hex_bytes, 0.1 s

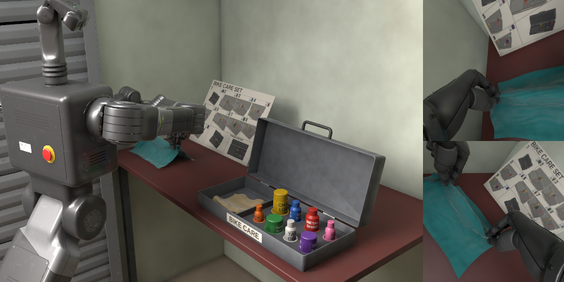R -163 660 1773, 0 100 0, 53 0 85, 0, tips 15 38 125, 25 49 125, 7 50 126, -10 42 56, -22 42 51. L -277 662 1927, 0 100 0, -53 0 -85, 0, tips 15 -37 125, 24 -48 125, 7 -49 126, -10 -42 57, -22 -41 51. Base. Camera 736, -1 34 94, 100 2 0

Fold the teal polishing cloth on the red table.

7A881B76A800800800FFF80080080080080080080080080080080080080080080084F7EB765800800800FFF800800800800800800800800800800800800800800800800800800
